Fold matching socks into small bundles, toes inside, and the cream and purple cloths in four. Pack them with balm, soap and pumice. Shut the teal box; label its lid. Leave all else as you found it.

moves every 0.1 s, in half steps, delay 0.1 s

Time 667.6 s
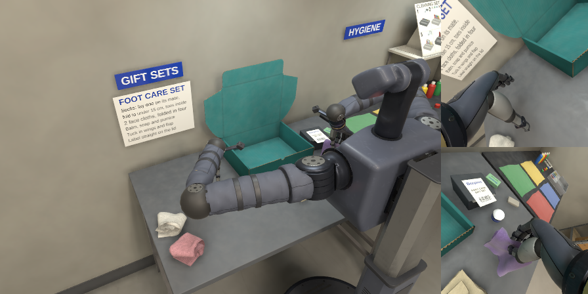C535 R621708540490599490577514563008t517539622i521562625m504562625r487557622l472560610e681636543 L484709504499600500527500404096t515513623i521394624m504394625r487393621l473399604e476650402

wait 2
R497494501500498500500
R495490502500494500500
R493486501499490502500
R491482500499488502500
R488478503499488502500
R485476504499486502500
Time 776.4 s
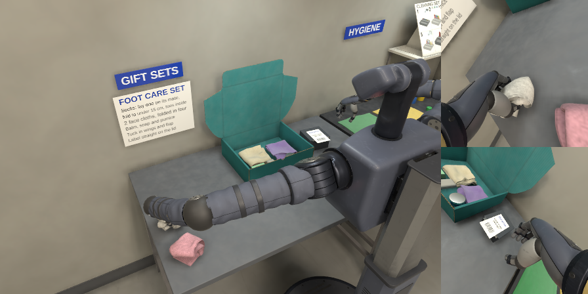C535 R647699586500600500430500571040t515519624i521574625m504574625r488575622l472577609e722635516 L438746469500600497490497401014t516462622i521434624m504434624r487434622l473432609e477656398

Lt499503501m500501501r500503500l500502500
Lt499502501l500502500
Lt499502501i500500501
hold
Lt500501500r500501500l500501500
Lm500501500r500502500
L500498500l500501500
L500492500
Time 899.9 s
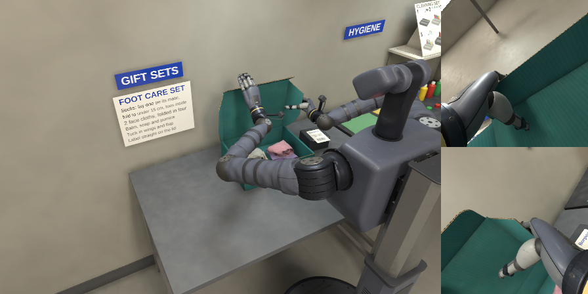C535 R579677591416507554554500584096t516487623i521598626m504606625r487607622l472605602e676645545 L523652582464508593502600492096t515512623i521394624m504394625r487393622l472396602e498675467

L496510503503500499500
hold
Li499498499
hold
hold
L498512504i500497499
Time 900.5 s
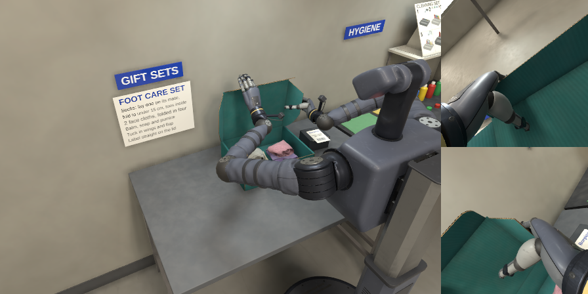C535 R579677591416507554554500584096t516487623i521598626m504606625r487607622l472605602e676645545 L523652582464507593502600493096t515512623i521396625m504394625r487393622l472396602e498675466

L497514501503500499500
L497518501i500496499
L498520499503502499500
L498518499505502498500
Ri500498500 L498518499
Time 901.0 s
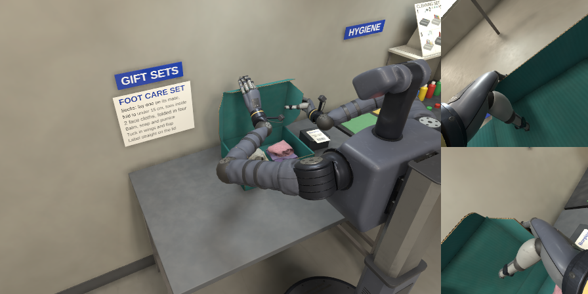C535 R579677591416507554554500584096t516487623i521598626m504606625r487607622l472605602e676645545 L524655581465506593502600494096t515512623i521394624m504394625r487393622l472395602e499677466

L497518501503500499500i500499500
L497518501503500499500i501500500
Ri500496501 L497518501504500500500l500501500
L497518501i500501500
Ri500495501 L497518501504502500500
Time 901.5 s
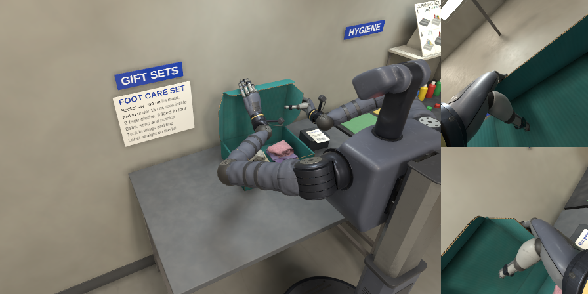C535 R579677591416507554554500584096t516487623i521598626m504606625r487607622l472605602e676645545 L524658580464504593501600497096t515512623i522394624m504394625r487393622l472396603e499679466

Ri500496501 L498518504506502501500l499499499
L498518504507500499500l499497498e506502505
Ri500496501 L498516504
L498514504504500500500l498496497
Ri499496501 L497516501506502501500l498496497
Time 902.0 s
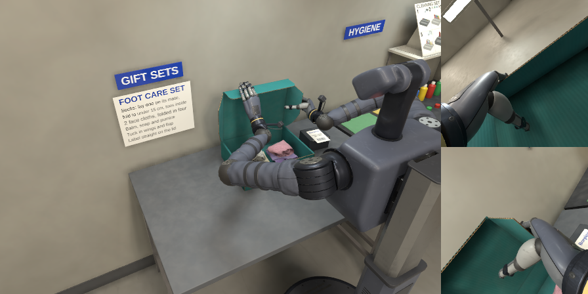C535 R579677591416507554554500584096t516487623i521598626m504606625r487607622l472605602e676645545 L524661581464500593501600500096t515512623i521394624m504394625r487393622l472397603e500680466

L497516501506502501500l498496497
L498516504506500501500l499496497
Ri499497500 L497516505
L496516505504500500500
Ri500498500 L497516505506500501500l499498498
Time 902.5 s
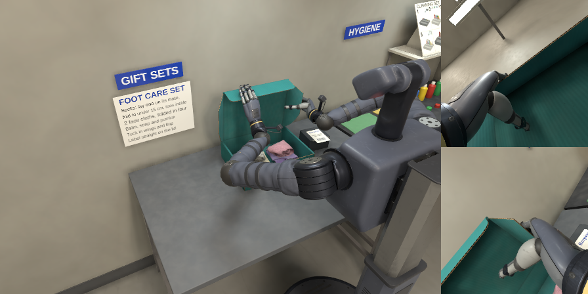C535 R579677591416507554554500584096t516487623i521597626m504606625r487607622l472605602e676645545 L524664581464495593499600505096t515512623i521394624m504394625r487393622l472394601e502681467

Ri500497501 L497516505506500501500l499498498
Ri500498501 L497514505506502501500l499498498
Ri500496501 L496514507505500503500l499498498
Ri500497500 L496514507505500503500l499498498
L496514507l499498498
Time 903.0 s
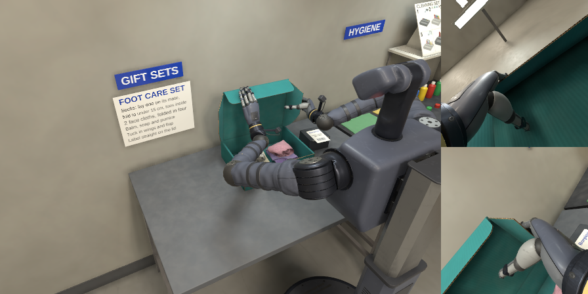C535 R579677591416507554554500584096t516487623i521597626m504606625r487607622l472605602e676645545 L523667582464490593496600509096t515512623i521394624m504394625r487393622l471394601e505682468

Ri500498500 L495512506504500500500l499498498
Ri499496501 L496508505l499498498
Ri499495502 Ll499499498
hold
Ri500497500
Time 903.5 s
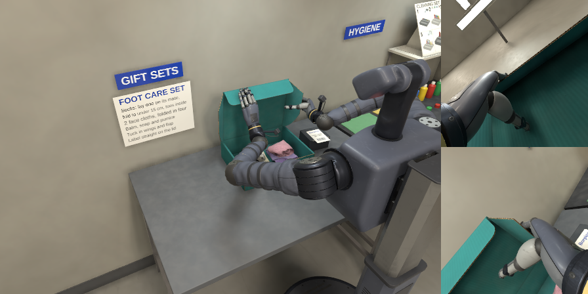C535 R579677591416507554554500584096t516487623i520597627m504606625r487607622l472605602e676645545 L523669583465488593496599511096t515512623i521394624m504394625r487393622l471394601e506683470

Ri500499500
Ri500501499
Ri500501499
Ri500501499
Ri500499500
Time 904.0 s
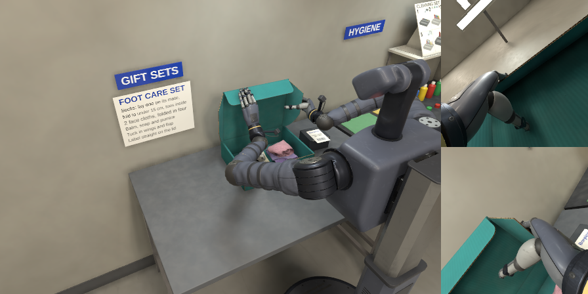C535 R579677591416507554554500584096t516487623i521599626m504606625r487607622l472605602e676645545 L523669583465488593496599511096t515512623i521394624m504394625r487393622l472394601e506683470

Ri500496502
Ri500495502
Ri500497501
hold
Ri500500499
Ri500500499
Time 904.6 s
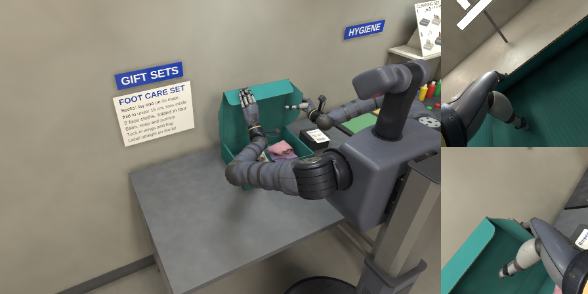C535 R579677591416507554554500584096t516487623i521598626m504606625r487607622l472605602e676645545 L523669583465488593496599511096t515512623i521394624m504394625r487393622l472394601e506683470

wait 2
Ri500498501
Ri500497501
Ri500496501
Ri500496501 Ll499498498
Ri499494502 Ll499498498
Ri499494502 Ll499498498
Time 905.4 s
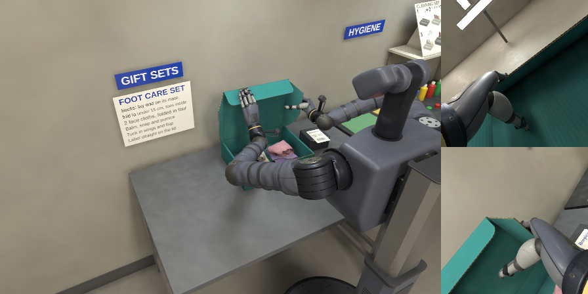C535 R579677591416507554554500584096t516487623i521598626m504606625r487607622l472605602e676645545 L523669583465488593496599511096t515512623i521394624m504394625r487393622l472394601e506683470

Ri500495501 Ll499498498
Ri500497500 Ll499498498
Ri500499500 Ll499498498
Ll499498498
Ri500499500 Ll499498498
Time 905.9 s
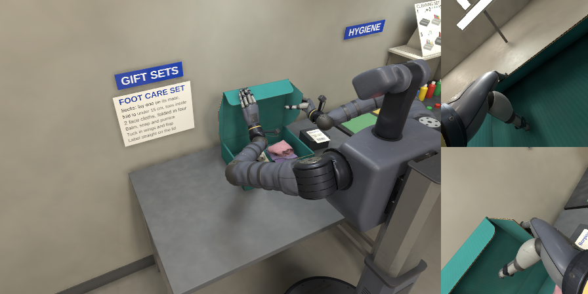C535 R579677591416507554554500584096t516487623i521596626m504606625r487607622l472605602e676645545 L523669583465488593496599511096t515512623i521394624m504394625r487393622l472394601e506683470

Ri500499500 Ll499498498
hold
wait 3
Ll499498498
L500500500l499498498
L499496497l499498498
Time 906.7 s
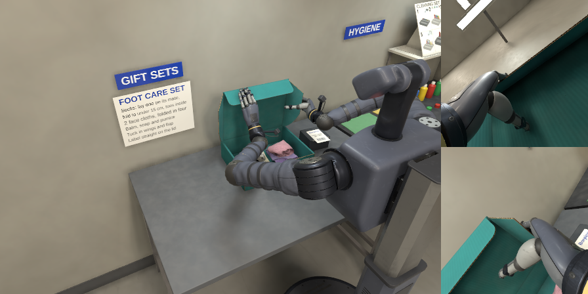C535 R579677591416507554554500584096t516487623i521598626m504606625r487607622l472605602e676645545 L523669583465488593496599511096t515512623i521394624m504394625r487393622l472394601e506683470

L501490494499500497500
Ri500497500 L503484490497500496500
Ri500497501 L501482489495500497500
Ri500496501 L500478491493500496500
L499472493493500496500l499498498
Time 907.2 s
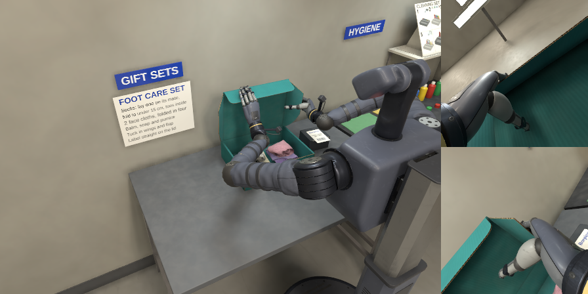C535 R579677591416507554554500584096t516487623i521598626m504606625r487607622l472605602e676645545 L523665581464493593498600507096t515512623i521394624m504394625r487393622l472394601e504683468

Ri500497500 L500468496490502497500l499498498
L498462499487502494500l499497497
L497454501486500493500l499497497e481474497
Ri500495501 L499452502484500492500e482470500
Ri500494502 L497458501485502490500l499498498
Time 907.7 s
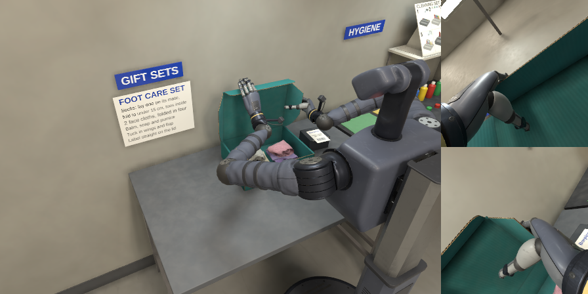C535 R579677591416507554554500584096t516487623i521598626m504606625r487607622l472605602e676645545 L523655581464506593503600495096t515512623i521394624m504394625r487393622l472395601e499678466

Ri500494502 L496468498488504488500l501500500
Ri500496501 L498480490494506481500l500501500
Ri500498500 L497490479498508477500
Ri500499500 L495494469499508475500
Ri499500500 L495496464499508475500
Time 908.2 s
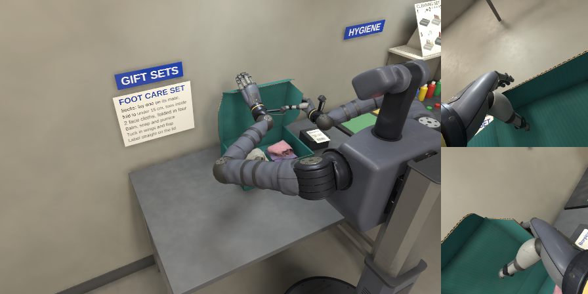C535 R579677591416507554554500584096t516487623i521596627m504606625r487607622l472605602e676645545 L523650578472519594519597486096t515512623i521394624m504394625r487393622l472398604e496675464

L495496460500508478500e481502471
Ri500499500 L494496457500508478500e480500468
Ri500499500 L493498454499508475500e481502466
L492500456499508475500
L491500460498508477500
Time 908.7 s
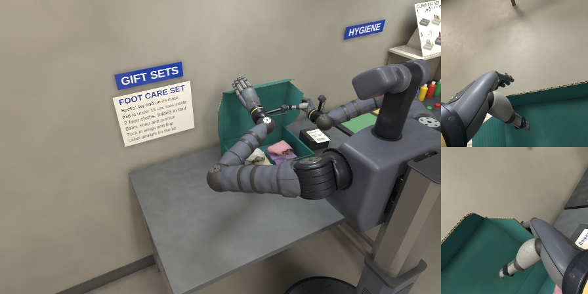C535 R579677591416507554554500584096t516487623i521597626m504606625r487607622l472605602e676645545 L522649566485525596540590483096t515512623i521394624m504394625r487393622l472399604e491676455

Ri500499500 L489504459498508477500
L484506456499508475500
L481512453499508475500
Ri500498501 L479516452498508477500e480498446
L477520451498508477500e480494441
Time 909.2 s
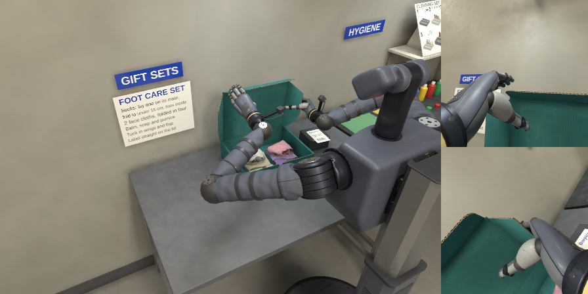C535 R579677591416507554554500584096t516487623i521597626m504606625r487607622l472605602e676645545 L519651554498528596559578478096t515512623i521394624m504394625r487393622l472399604e485677443

L476524453499508475500e482496438
Ri500499500 L475524456499508475500e484494437
L474526463498508477500e487492440
Ri500501499 L473526469498508477500e491490446
L475526479499508475500e493492454
